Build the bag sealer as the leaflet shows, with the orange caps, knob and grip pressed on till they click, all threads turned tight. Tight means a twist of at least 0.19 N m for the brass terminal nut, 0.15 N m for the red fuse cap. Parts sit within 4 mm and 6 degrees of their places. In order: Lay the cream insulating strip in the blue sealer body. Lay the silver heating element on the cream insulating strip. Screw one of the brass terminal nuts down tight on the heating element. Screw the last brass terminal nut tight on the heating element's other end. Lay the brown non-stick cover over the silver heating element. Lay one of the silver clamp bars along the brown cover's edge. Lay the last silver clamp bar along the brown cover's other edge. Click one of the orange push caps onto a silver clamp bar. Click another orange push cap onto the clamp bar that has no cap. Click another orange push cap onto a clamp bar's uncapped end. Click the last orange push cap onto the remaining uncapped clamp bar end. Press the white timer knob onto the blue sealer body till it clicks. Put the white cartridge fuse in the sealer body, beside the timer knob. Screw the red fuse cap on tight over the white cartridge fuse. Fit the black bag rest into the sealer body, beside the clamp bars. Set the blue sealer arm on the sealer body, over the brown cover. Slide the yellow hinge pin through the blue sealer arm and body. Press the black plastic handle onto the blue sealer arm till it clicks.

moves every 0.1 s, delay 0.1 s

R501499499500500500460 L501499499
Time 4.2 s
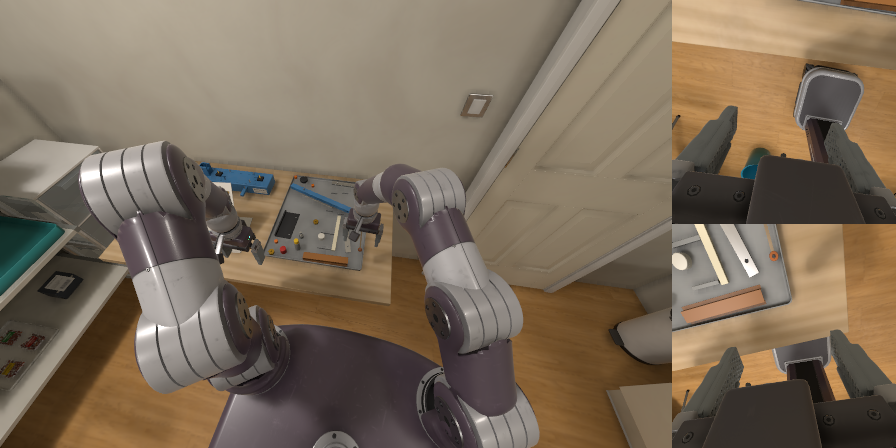C553 R522674363500600500598500478094e536571313 L434659337500600500598500478094e451548296

R509501494500500500460 L498494494500498500500
R523505486500500500460e504499499 L492485487500495500500e499488490
R538508477500500500467 L487475479500491500500
R549510471 L482468473500488500500
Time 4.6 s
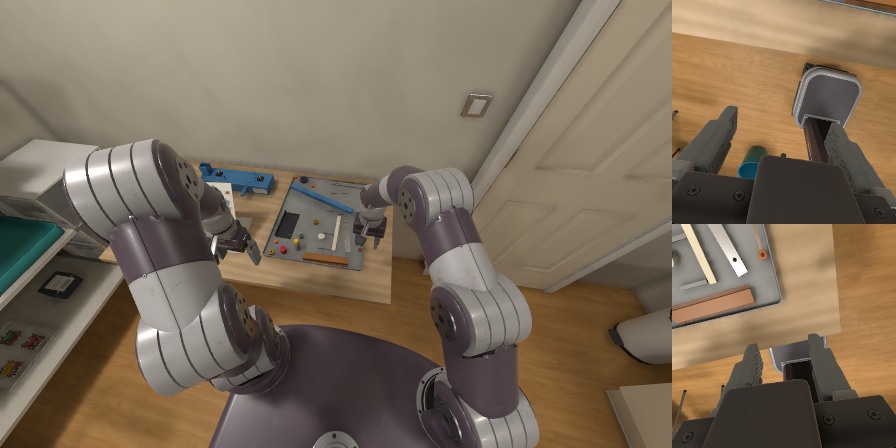C553 R531677358500600500598500478025e541569311 L431654332501600500599499485094e452544290

R555512466 L478464468500486501500
R557513464 L476464465500484501500
R556513463500501500500 L476467465499482501500
R554513462 L476472466499482500500
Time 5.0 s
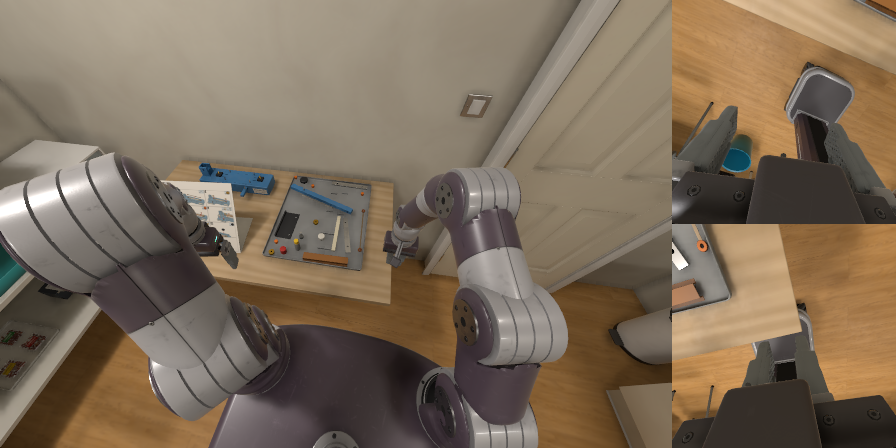C553 R554683343499600500597501478025e554566309 L421639319500600501600499509094e456539276

R551514460 L479481472499485500500
R550514457 L483489478499488501500
R548514455500501499500 L490495487499493501500
R546514453500504499500 L496498493
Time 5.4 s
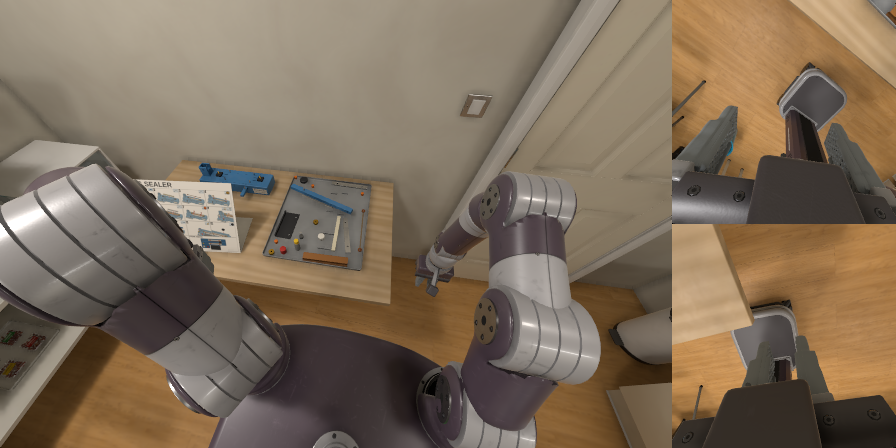C553 R576689325499600501597501477025e570566304 L414633310501600501596499527094e458538273

R543514451499510499500 L499499498499499501500
R540514448499517499500 L500499499
R538514446500522499500
R535514444500523499500
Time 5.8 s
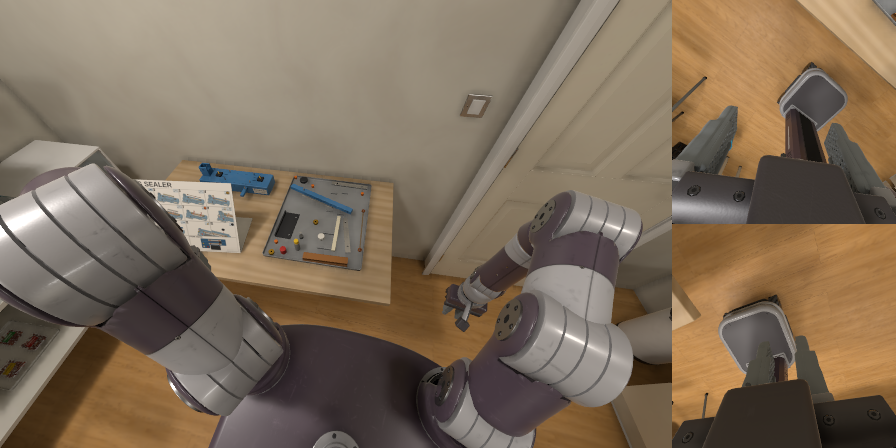C553 R594695304500600500589500455025e587570294 L413633310500600500596500527094e458538273

R531514442500518499500
R527515442500511500500
R526515441
R525515440499502499500
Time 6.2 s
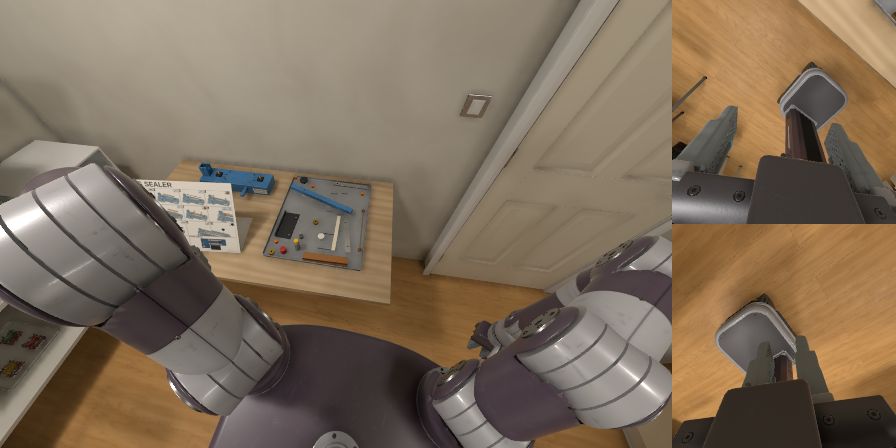C553 R607702278499600501580501440025e606575277 L413633310500600500596500527094e458538273

R524515441
R522516444
R517517455
R511516470
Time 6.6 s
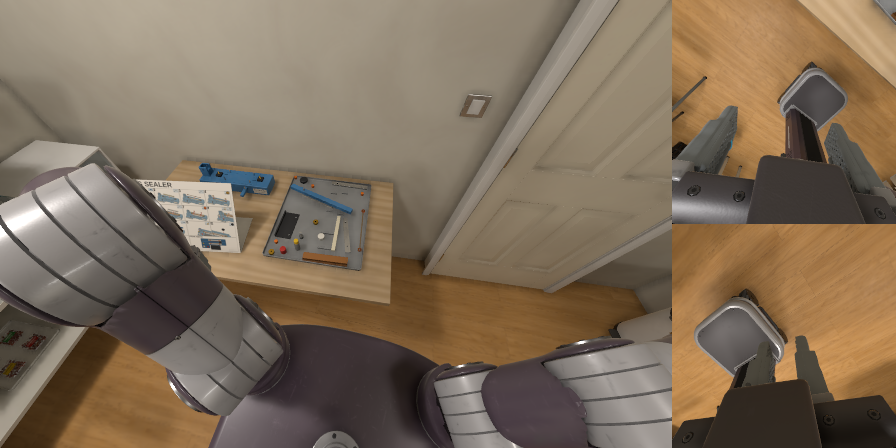C553 R616709255500600501579501439025e616583255 L413633310500600500596500527094e458538273

R506511483
Re512505494 Le494490505
R501501500
R500500501e507501501 Le494493505
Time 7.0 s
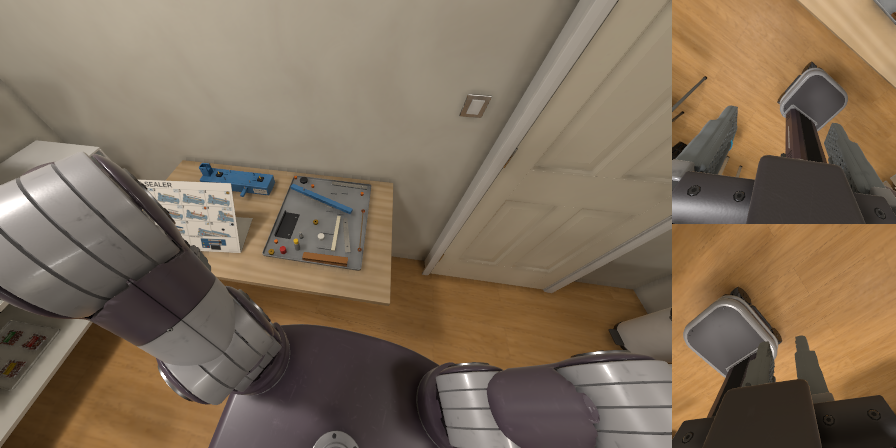C553 R617712251500600500579500439025e619586250 L413633310500600500596500527094e457535274

hold
hold
hold
B501501501
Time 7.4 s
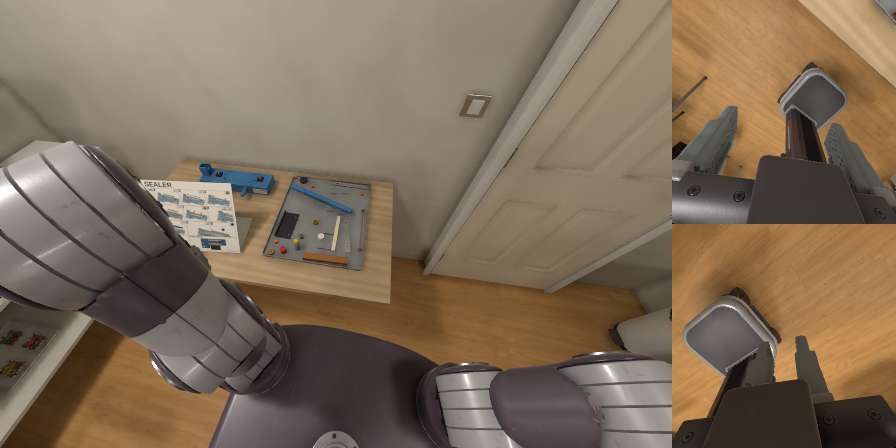C553 R618712251500600500579500439025e620586251 L413633310500600500596500527094e456534275

B505505504
B511510507
B517515510
B522520514
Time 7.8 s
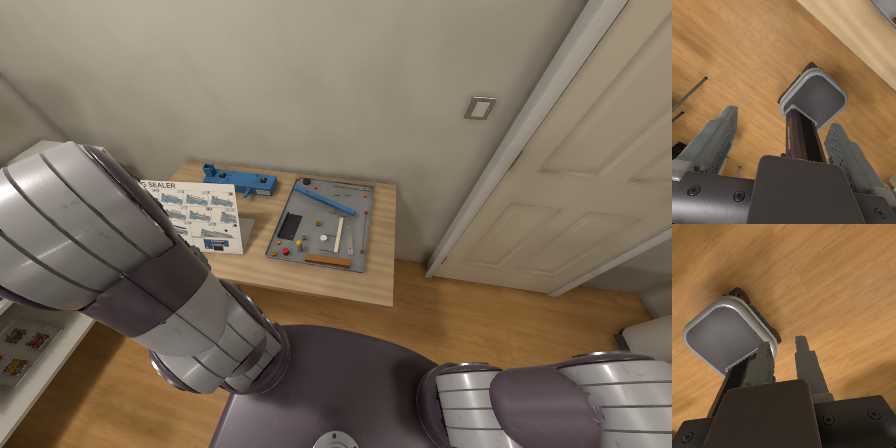C553 R617712251500600500579500439025e619586252 L413633310500600501596500527094e455534276

B527525518
B531528521
B535532524
B538536526
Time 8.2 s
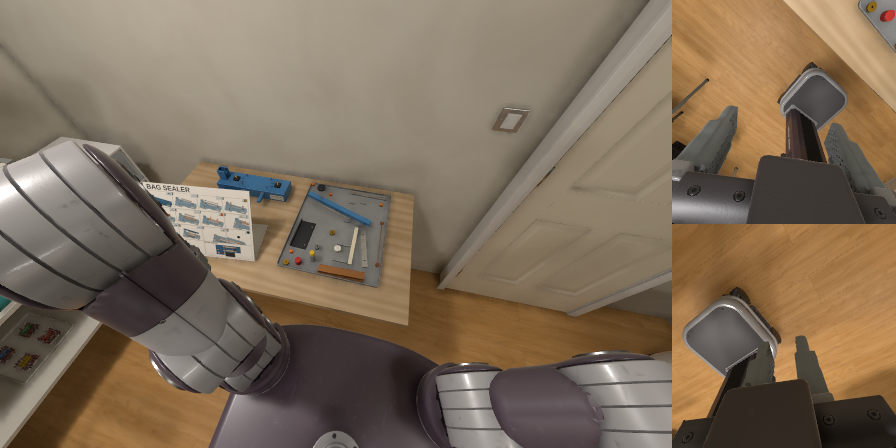C553 R617712251500600500579500439025e619586251 L413633310500600501596500527094e456534275

B542539528
B545542530
B547545532
B550547533
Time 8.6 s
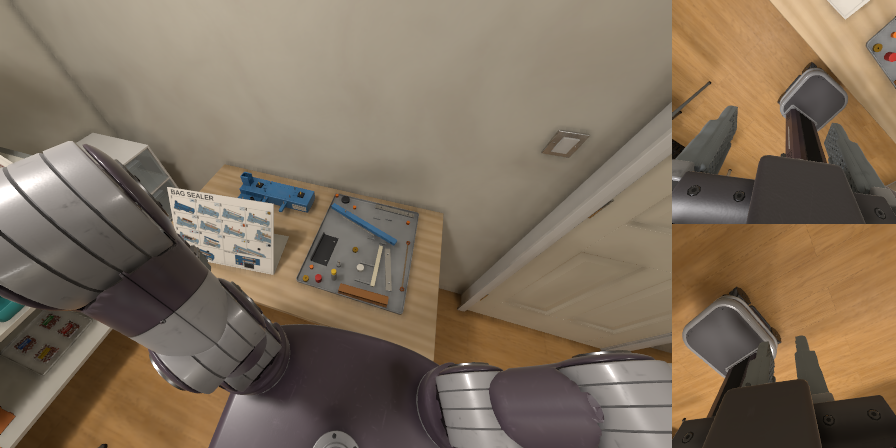C553 R617712251500600500579500439025e619586251 L413633310500600501596500527094e455534275

B551548534
B551549535
B552550535
B552548534
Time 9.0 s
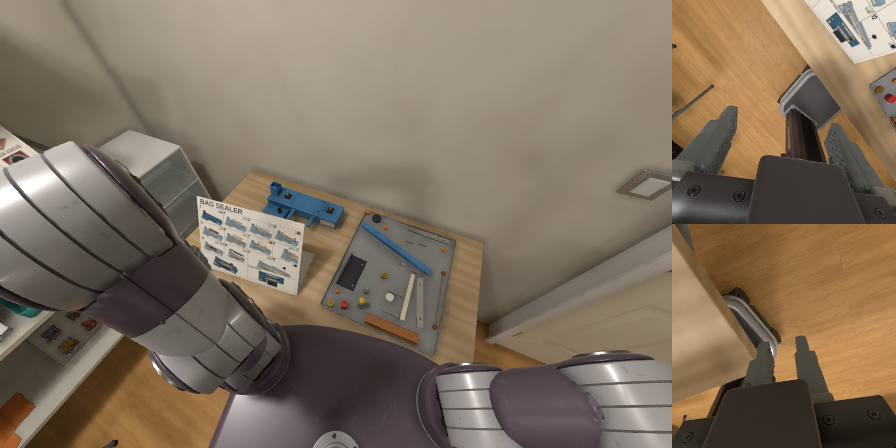C553 R617712251500600500579500439025e619586251 L413633310500600500596500527094e456534274

B551547534
B550547534
B547545532
B545542530
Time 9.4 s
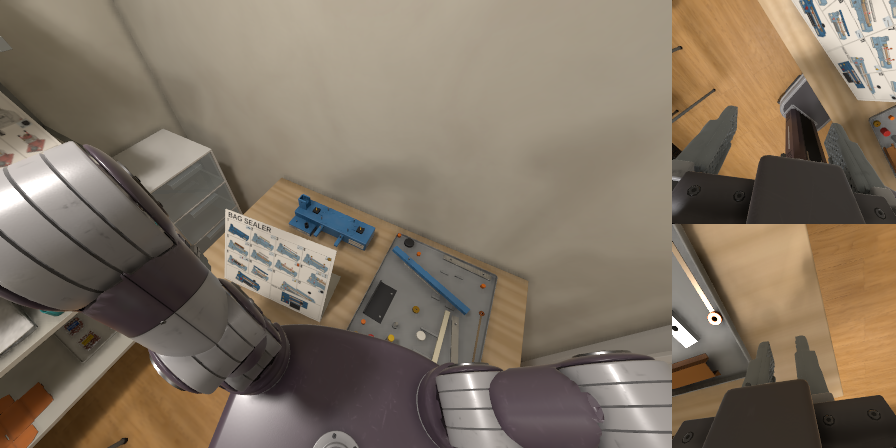C553 R618712250500600500579499439025e620586250 L413633310500600500596500527094e456534274

B542540529
B538536526
B535532523
B530528520
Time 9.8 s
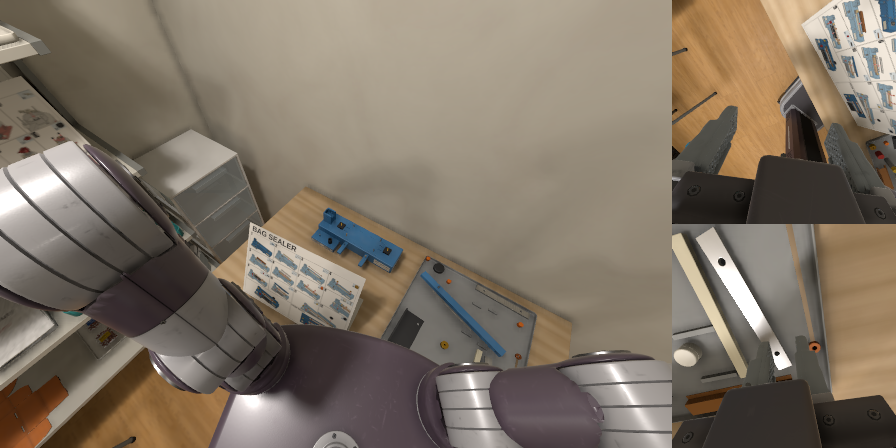C553 R618712250501600500579499439025e620586250 L413633310500600500596500527094e457534273

L501499497500500500500 B526524518
B521519514
B516515510
B511510507
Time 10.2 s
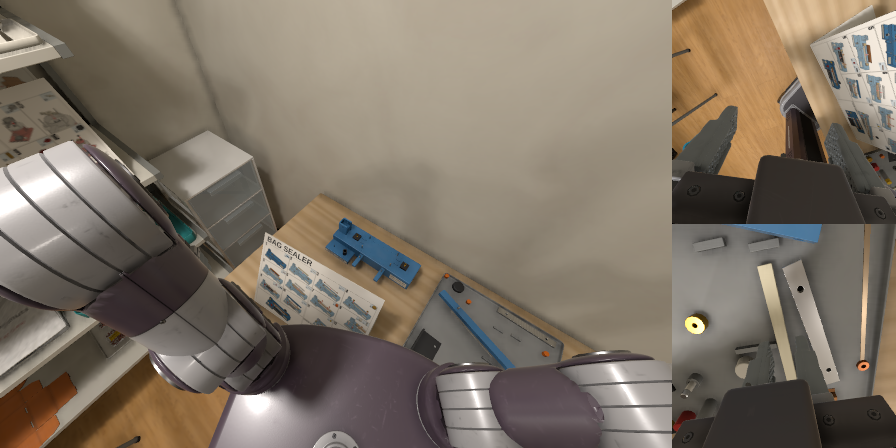C553 R618712250501600500579499439025e620586250 L413633310500600500596500527094e456534274

hold
hold
hold
L501499499
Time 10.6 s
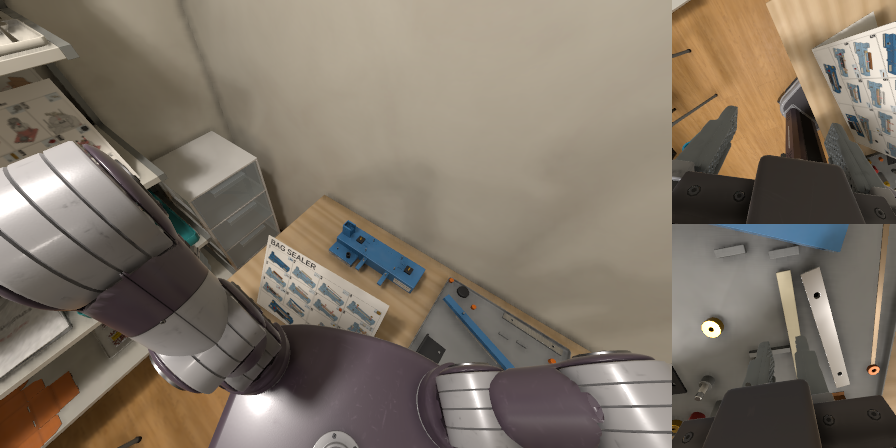C553 R618712251500600500579500439025e620586251 L413633310500600500596500527094e456534275

hold
hold
hold
hold
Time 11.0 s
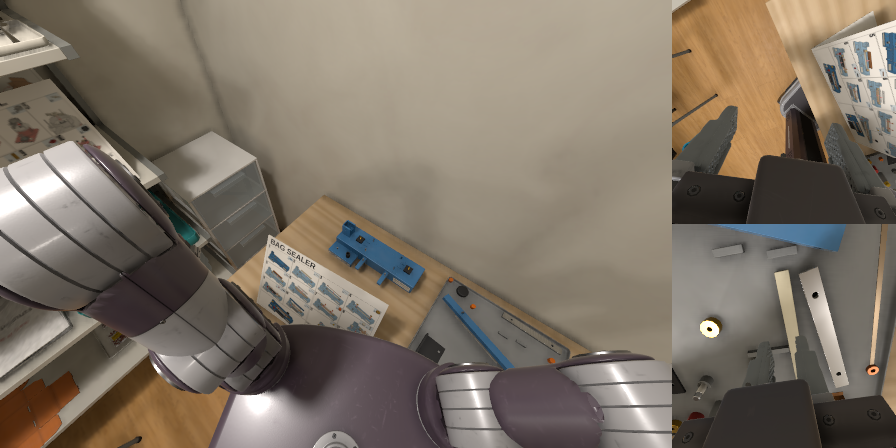C553 R618712251500600500579500439025e620586250 L413633310500600500596500527094e456534274

hold
R496496492
R492494484500500500504
R488499477
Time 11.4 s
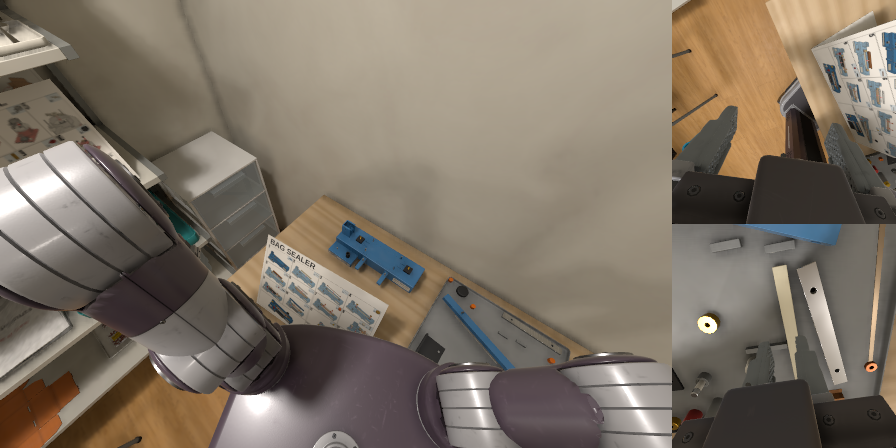C553 R616711247500600500579500439029e619585247 L413633310500600500596500527094e456534274

R486507473
R488510478
R493509487
R497506495
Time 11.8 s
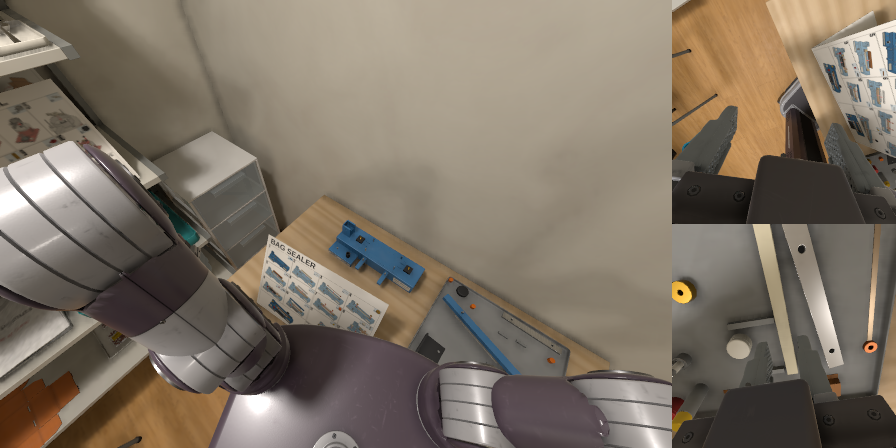C553 R612715238500600500579500439029e619589237 L413633310500600500596500527094e456534275

R499502499
hold
R499499501500500500500
hold
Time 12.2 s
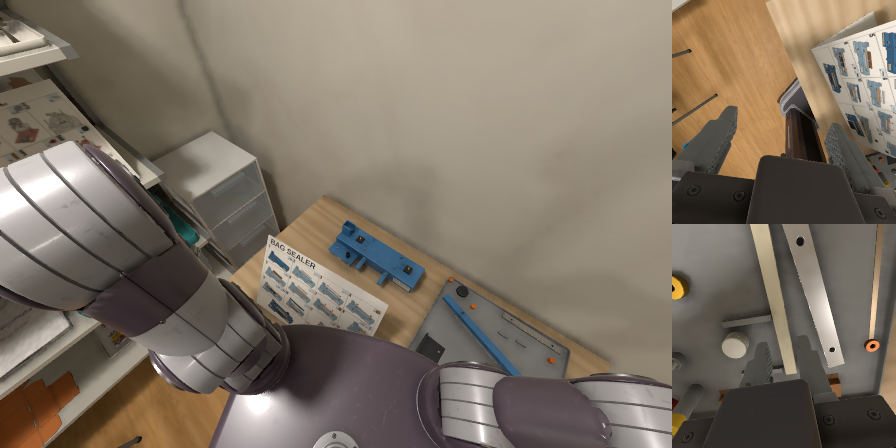C553 R611715238500600500579500439029e619589236 L413633310500600500596500527094e456534275

hold
R500509500
R500518500
R500519501
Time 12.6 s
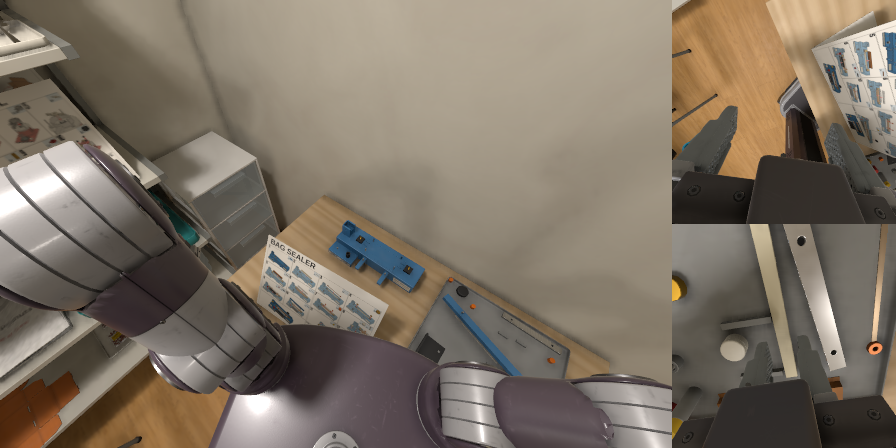C553 R612720238500600500579500439029e620594236 L413633310500600500596500527094e456534275

R500514501
R499510500
R499507500
R499504500
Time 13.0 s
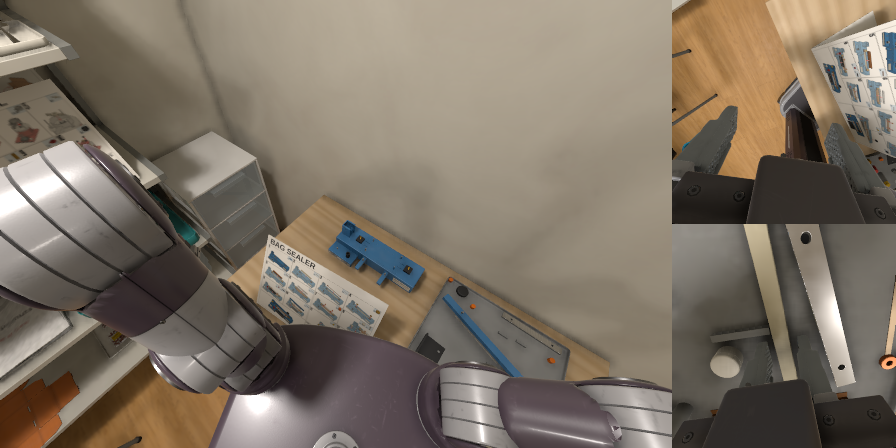C553 R611725238500600500579500439029e621599236 L413633310500600500596500527094e456534275

R499501501500500500471
hold
hold
R500499500
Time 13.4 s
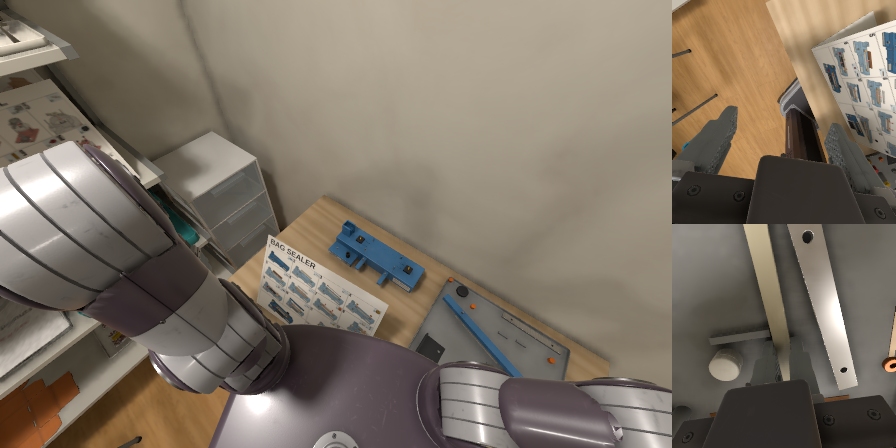C553 R611725238500600500579500439015e621599236 L413633310500600500596500527094e456534275

R500498500
R500490500
R499481503500499500500
R496476518500495500500
R492474536500491500500
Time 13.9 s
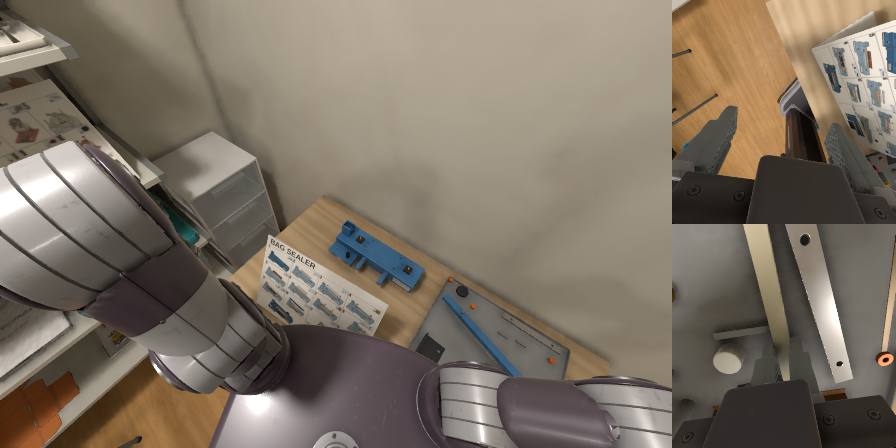C553 R611720240500600500580500440015e620593240 L413633310500600500596500527094e456534275

R489478550500487500500
R487485557501485500500
R486489560501484500500
R485490560501482501500
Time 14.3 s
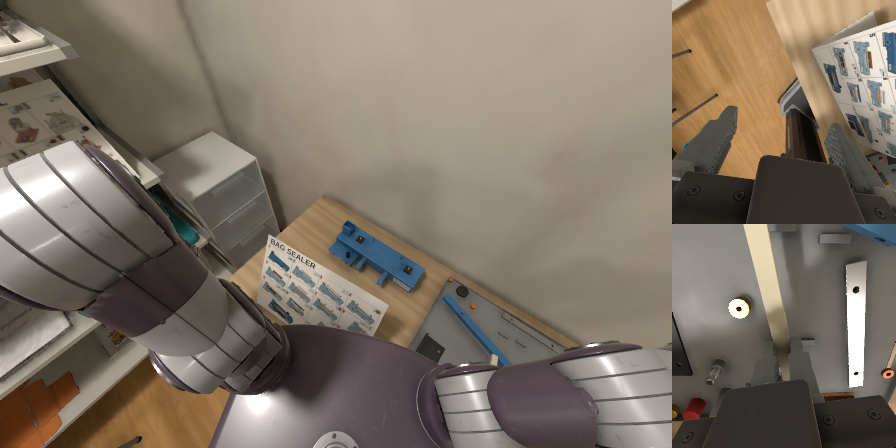C553 R606712261501600499590499457015e615585268 L413633310500600500596500527094e456534274

R483491559502480501500
R481491559502477501500
R480491558501476501500
R479491558501475501500
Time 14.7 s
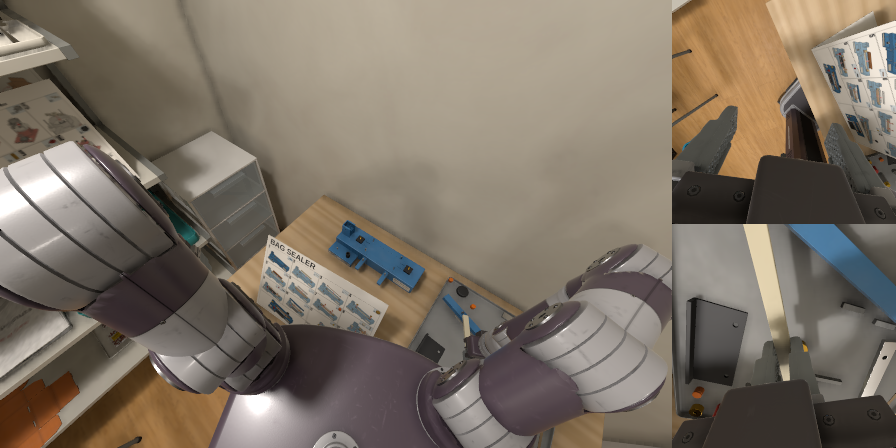C553 R599708287501600499599499487015e600581293 L413633310500600500596500527094e456534274

R478492558502475501500
R476492556501476500500
R474491556501478500500e463494530 Le500501500
R473491553501480500500
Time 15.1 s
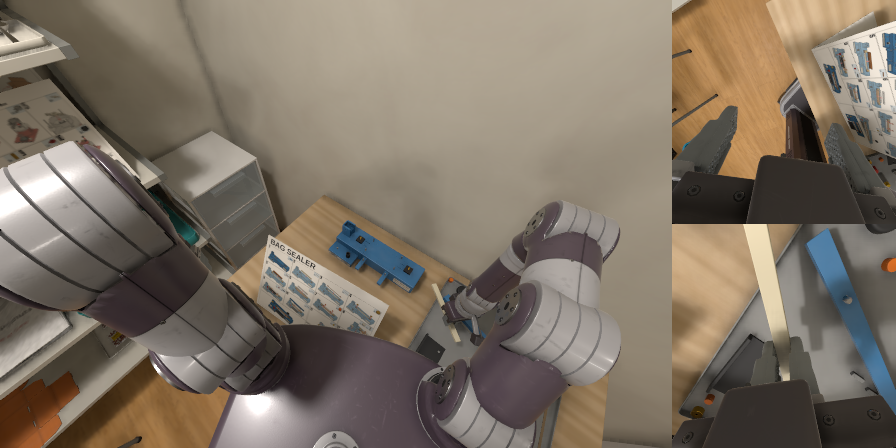C553 R589704312500600500597500523015e583578307 L413633310500600500596500527094e456534274

R471491554500479500500
R468491555500478500500
R466492553501479501500
R465492552501481501500
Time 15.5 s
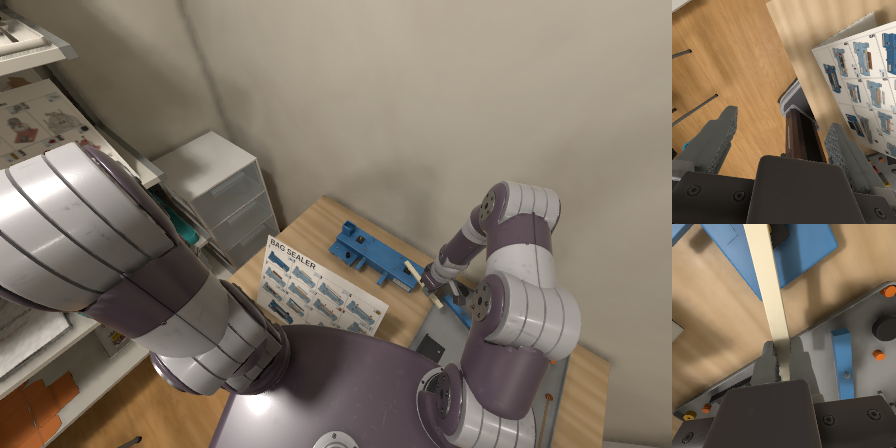C553 R576700335501600499585500552015e568578315 L413633310500600500596500527094e457535274

R464492552501482501500
R464495551501484501500
R465503547501486501500
R469510541501488500500
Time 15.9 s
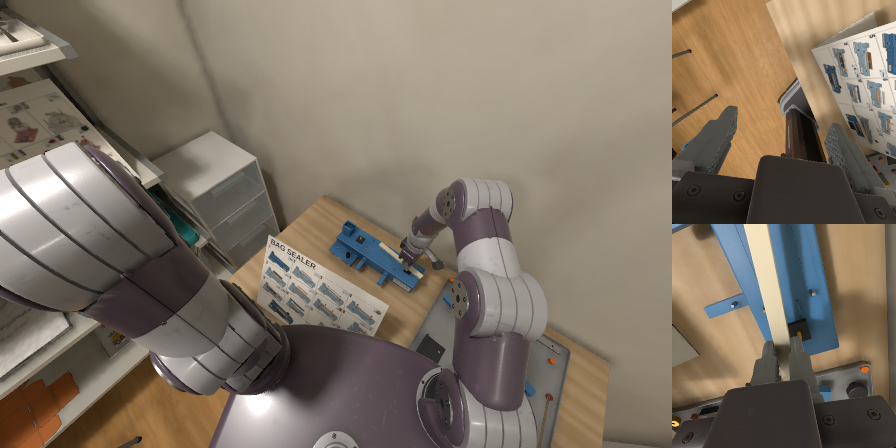C553 R560698357501600499569500572015e557584321 L413633310500600500596500527094e457535274

R481517526501492500500
R494520509
R499513501502499501500
R501504499
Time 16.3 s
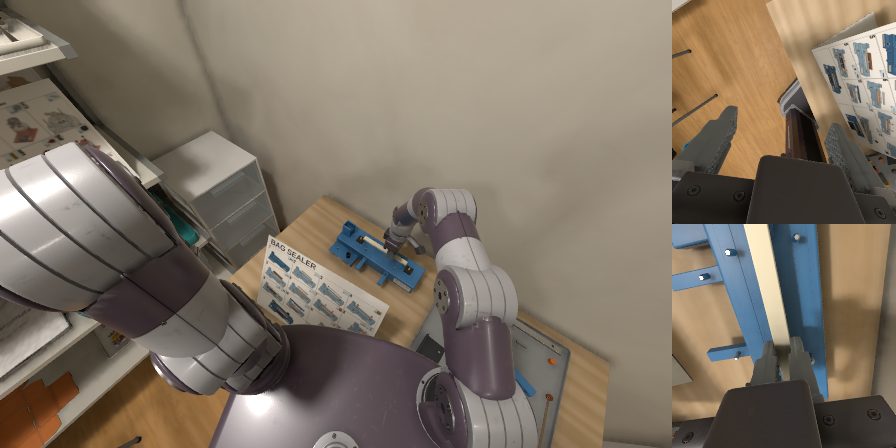C553 R553706366501600499562500578015e554593324 L413633310500600500596500527094e457534273

hold
hold
hold
hold
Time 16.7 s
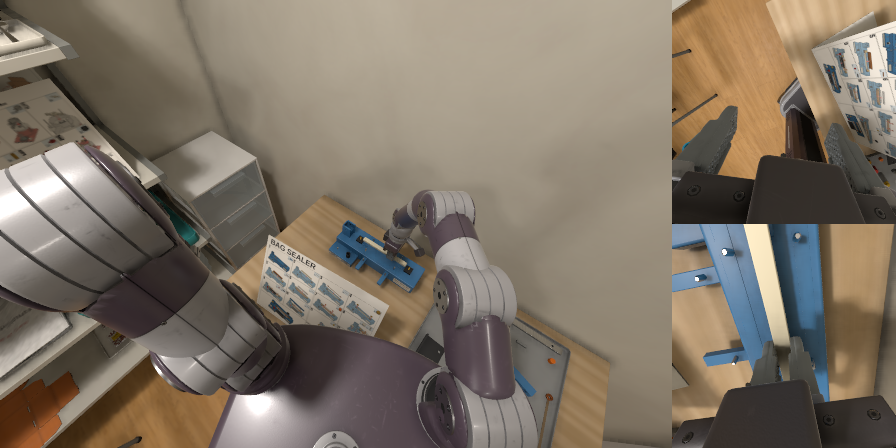C553 R554706366500600501562499578015e554593325 L413633310500600500596500527094e457534274

hold
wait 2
R501502498
R501506498
R500510498
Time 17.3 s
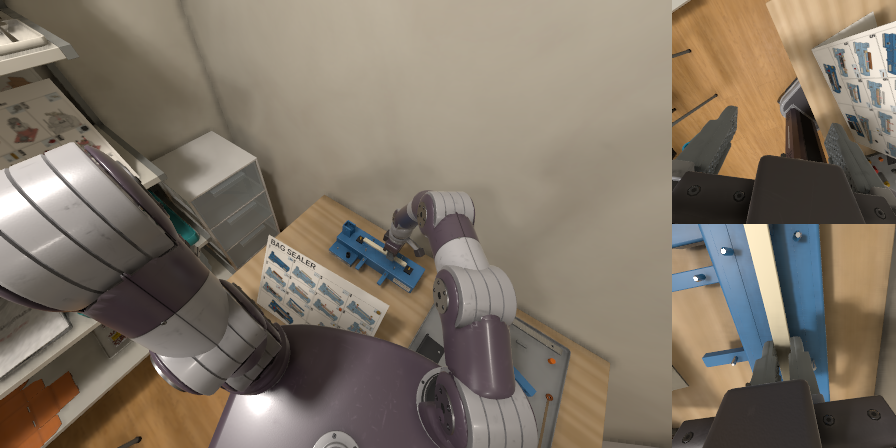C553 R554708366500600500562500578015e554594325 L413633310500600500596500527094e457534274

R500511499
R500507499
R501502499
hold
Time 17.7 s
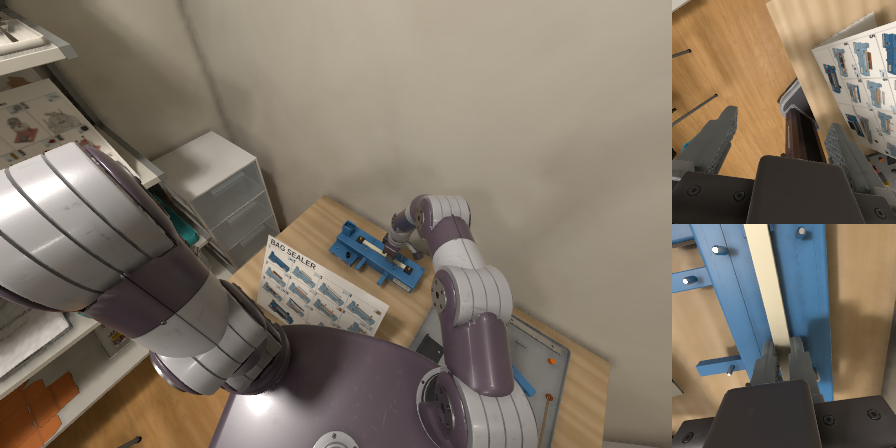C553 R554711366500600501562500578015e554597325 L413633310500600500596500527094e457535274

hold
R500499499500500500510
R500499499500500500508
hold
hold
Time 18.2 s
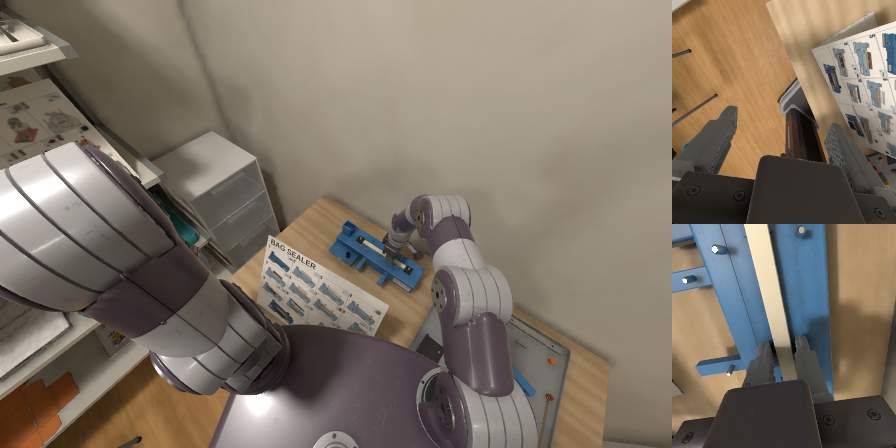C553 R554711366500600500562500578023e554597325 L413633310500600500596500527094e457535274

R501497499
R501484498
R505472495500499501508
R519475480500498500500
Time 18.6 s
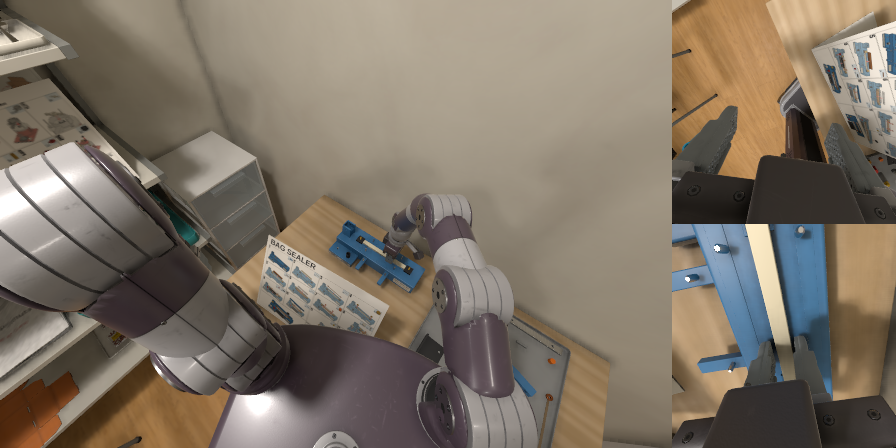C553 R554707366500600501562499578027e554592324 L413633310500600500596500527094e457535274

R535484464500497500500
R543493455500496500500
R545499453499496500500
R546502453499495500500
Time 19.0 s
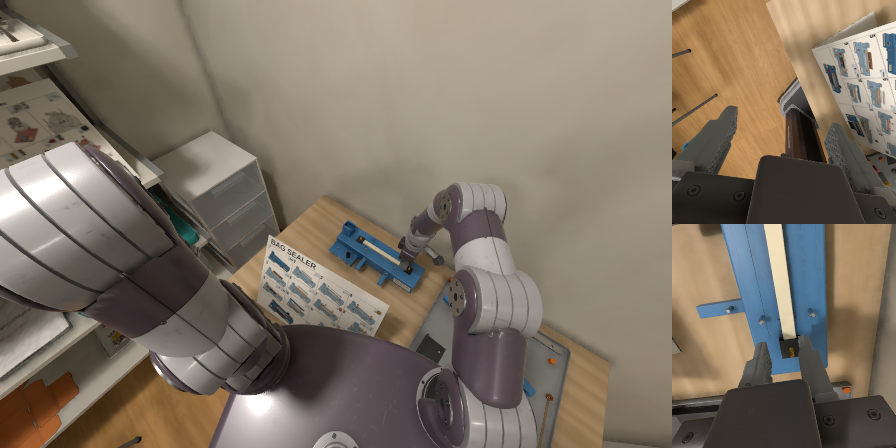C553 R569701351500600501558499581031e566581318 L413633310500600500596500527094e457535274

R545503453499494499500
R545503452499494499500
R544503453499495499500
R545503453
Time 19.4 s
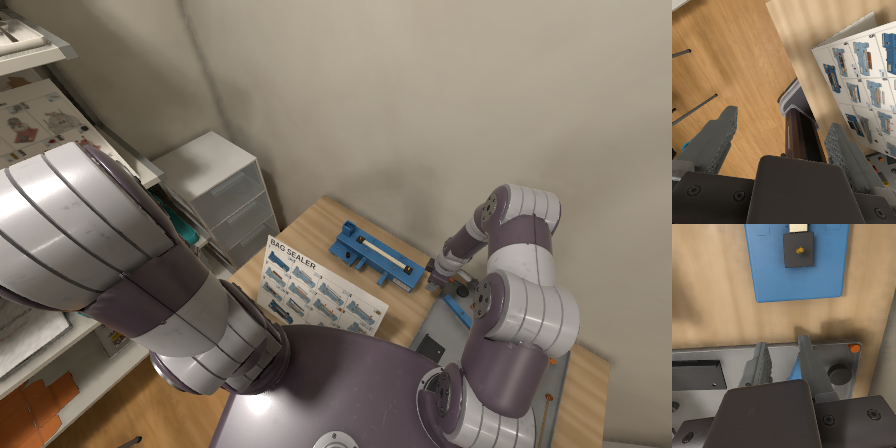C553 R588702331500600501551499586031e582579310 L413633310500600500596500527094e456535274

R545503454500500499500
R544503453500505499500
R544503453499510500500
R545503453499513500500
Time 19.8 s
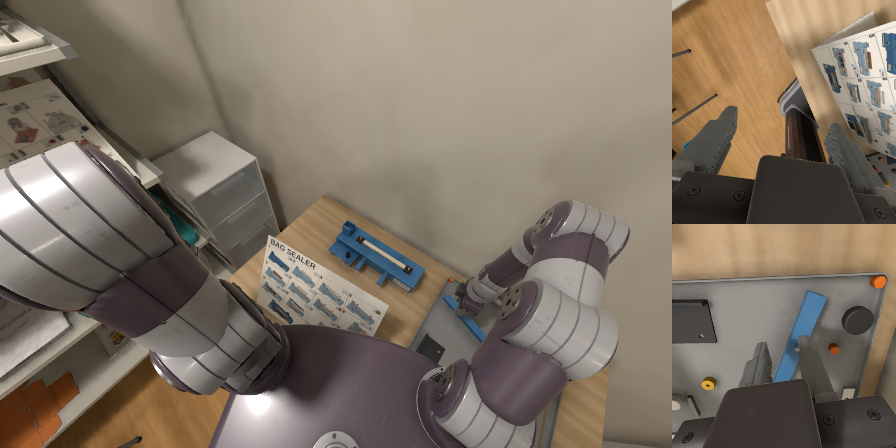C553 R607704312500600501554499584031e599579297 L413633310500600500596500527094e456535274

R546503452499513499500
R545504452499510499500
R544504454500506499500
R546503453500502499500
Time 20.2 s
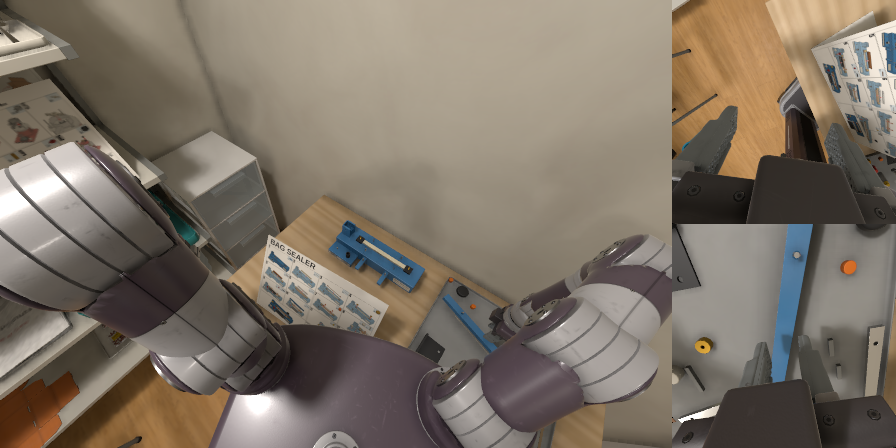C553 R626706292500600501567500574031e613581281 L413633310500600500596500527094e456535274

R544503453499498499500
R544504453499496499500
R544505454499495499500
R542509456499495499500
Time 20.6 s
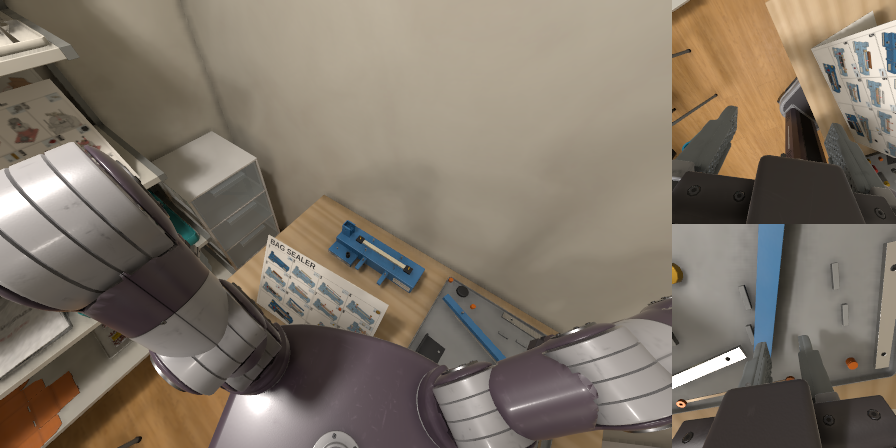C553 R646707272500600501565499576031e623586264 L413633310500600500596500527094e456535274

R538513460499496499500
R527516471
R516516483499499499500
R507509493499499499500
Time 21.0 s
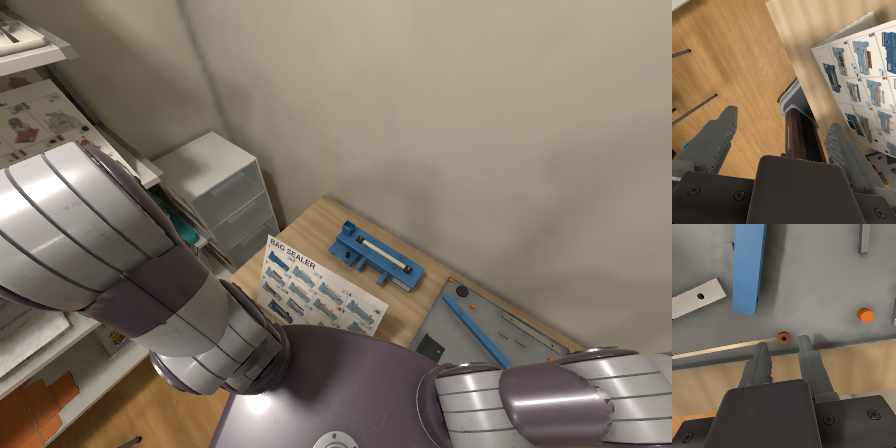C553 R659713258500600501561500579031e627596255 L413633310500600500596500527094e456535275

hold
hold
R499500500
R499502500
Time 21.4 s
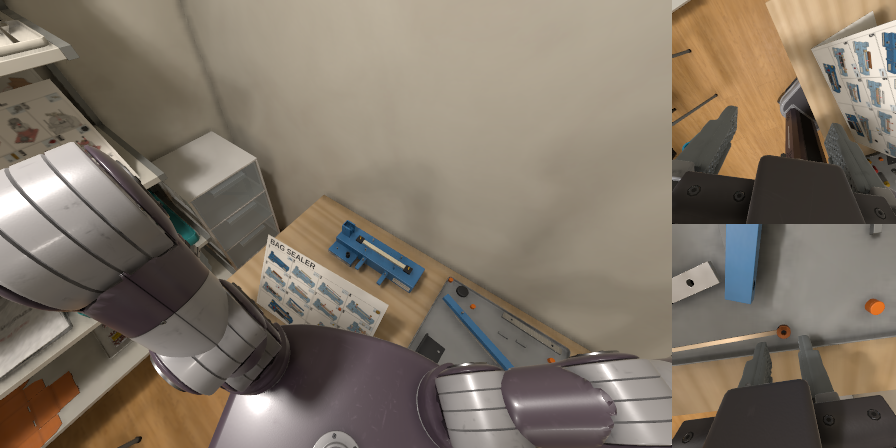C553 R661715256500600500560500580031e628597254 L413633310500600500596500527094e456535274

R499509500
R499517501
R499518501
R499515501
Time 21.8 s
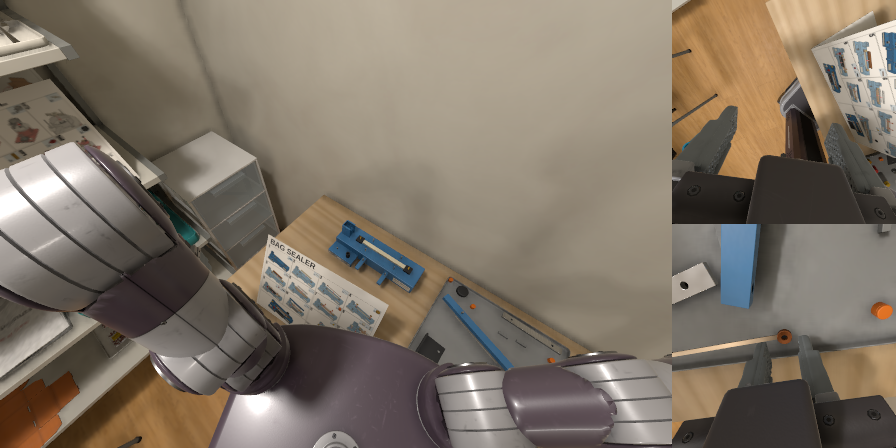C553 R661720257500600500560500580031e629602255 L413633310500600500596500527094e456535274

R499511500
R499508500
hold
R499500500500500500469
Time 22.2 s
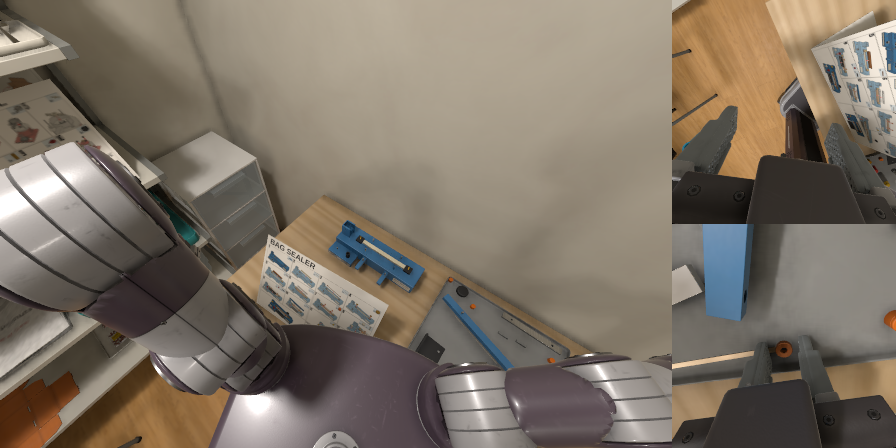C553 R661725257500600500560500580031e629606255 L413633310500600500596500527094e456535274

hold
hold
hold
R499497500
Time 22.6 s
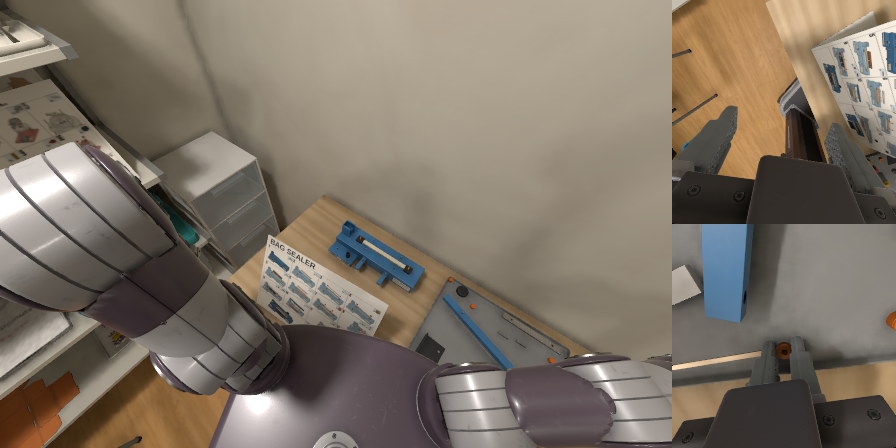C553 R661725257500600500560500580017e629606255 L413633310500600500596500527094e456535274

R499490500
R498481502500501500500
R491472509500505500500
R482467519500509500500
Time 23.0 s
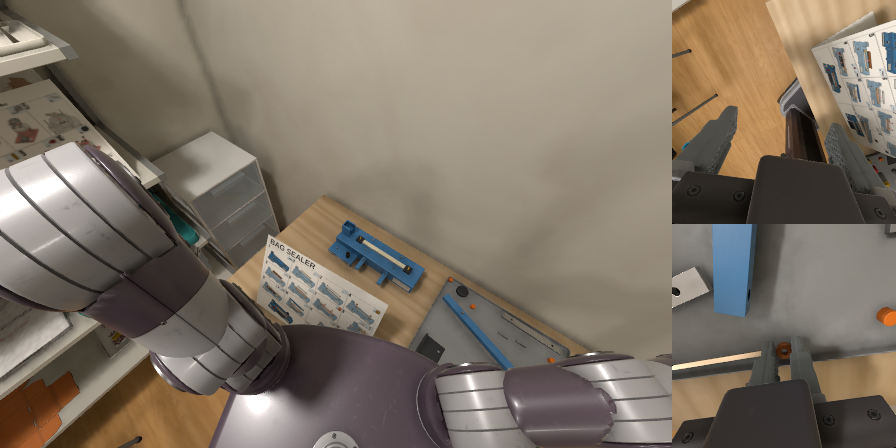C553 R659718258501600500563499578017e628599256 L413633310500600500596500527094e456535275

R470473531500514501500
R460481541500519501500
R456488546500522501500
R456491546500524501500
